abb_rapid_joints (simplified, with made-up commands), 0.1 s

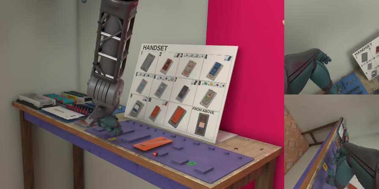R joints -24 78 -57 108 -125 -24 107, 189 -321 18, 60 -1 -80, 4 100 2, 6, tips 17 32 106, 18 62 108, 6 43 74, -10 40 66. L joints 102 19 -88 133 68 -101 111, 340 -21 445, 0 0 -100, -100 0 0, 96, tips 15 12 123, 21 -106 124, 4 -106 125, -13 -107 122. Torso joints 561. Base. Camera -343 -997 296, 68 71 -18, 73 -69 2
T_ROB_R: MoveAbsJ [-24.4,78.1,-56.6,108.0,-125.2,-24.4,106.8], v10, fine, tool0;
T_ROB_R: g_MoveTo 6.0;
T_ROB_R: Set_thumb [17.2,31.9,106.4];
T_ROB_R: Set_index [18.0,62.3,107.7];
T_ROB_R: Set_middle [6.3,43.3,74.0];
T_ROB_R: Set_ring [-9.9,40.3,66.2];
T_ROB_L: MoveAbsJ [101.7,19.5,-88.4,133.5,67.7,-101.2,111.5], v10, fine, tool0;
T_ROB_L: g_MoveTo 96.0;
T_ROB_L: Set_thumb [15.1,12.0,123.1];
T_ROB_L: Set_index [21.1,-105.7,124.2];
T_ROB_L: Set_middle [4.0,-106.3,125.3];
T_ROB_L: Set_ring [-12.5,-106.9,121.6];
Set_torso [560.8];
Set_base [0.0,0.0,0.0];

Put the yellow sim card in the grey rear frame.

T_ROB_R: MoveAbsJ [-24.5,78.2,-56.5,108.1,-124.9,-24.1,106.4], v10, fine, tool0;
T_ROB_R: g_MoveTo 5.7;
T_ROB_R: Set_thumb [17.2,31.6,106.1];
T_ROB_R: Set_index [17.9,62.8,107.6];
T_ROB_R: Set_middle [6.2,43.2,74.8];
T_ROB_R: Set_ring [-9.9,39.6,66.3];
Set_base [-0.1,0.0,0.0];
